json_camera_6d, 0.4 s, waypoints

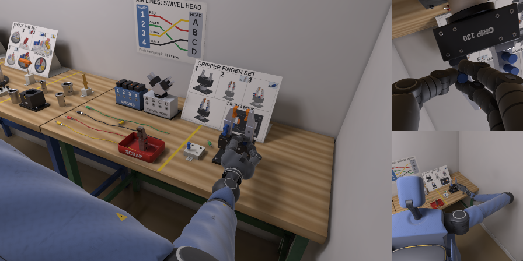R 179 49 939, 37 -45 81, -85 -52 9, 0, tips 0 -10 176, 15 10 178, -15 7 177. Base. Camera 673, 5 -84 -54
{"arm": {"position": [0.179, 0.049, 0.939], "rotation": [-0.381, 0.722, 0.578, -0.847, -0.523, 0.095], "gripper": 0.000, "thumb": [0.000, -0.010, 0.176], "index": [0.015, 0.010, 0.178], "middle": [-0.015, 0.007, 0.177]}, "base": [0.000, 0.000, 0.000]}

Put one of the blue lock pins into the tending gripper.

{"arm": {"position": [0.185, 0.041, 0.950], "rotation": [-0.381, 0.722, 0.578, -0.847, -0.523, 0.095], "gripper": 0.000, "thumb": [0.000, -0.004, 0.173], "index": [0.015, 0.005, 0.176], "middle": [-0.015, 0.004, 0.176]}, "base": [0.000, 0.000, 0.000]}
